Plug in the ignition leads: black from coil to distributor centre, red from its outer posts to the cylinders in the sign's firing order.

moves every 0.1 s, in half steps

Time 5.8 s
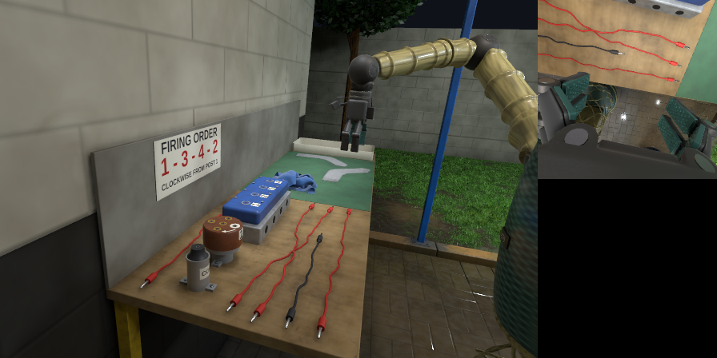C518 R565546503499600500540501592112e674469550

hold
B500500506
B500500520
R496500498 B500500537
B500500552
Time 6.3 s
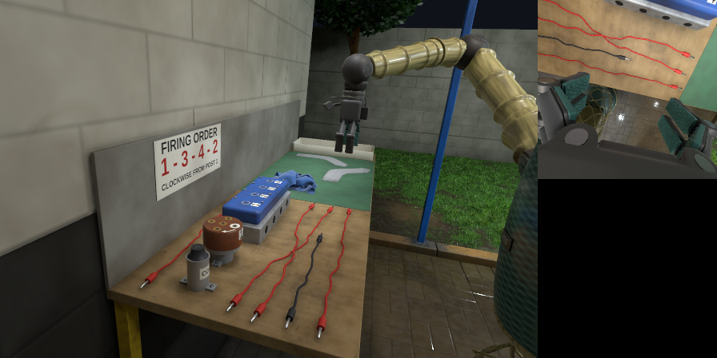C518 R558546497499600499535501594112e665469550

R496500496 B500500560
B500500560
B500500552
B500500539
B500500520
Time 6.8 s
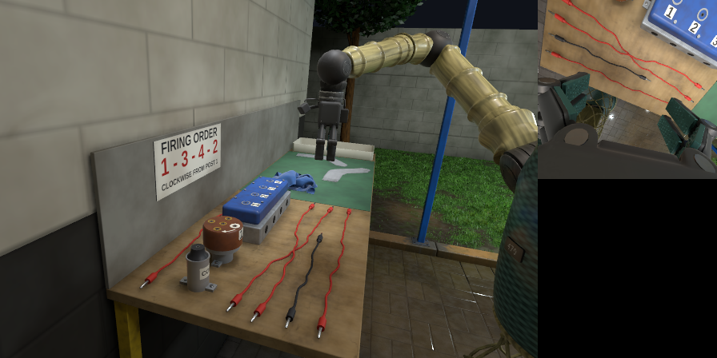C518 R537546471500600500515500599112e632468545

R502498501
R505498503
hold
hold
hold
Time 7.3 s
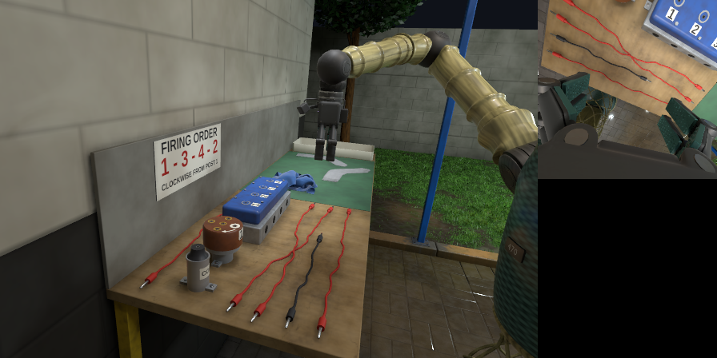C518 R537546471499600499515501599112e631469545

hold
hold
E488500
E465500
E441500
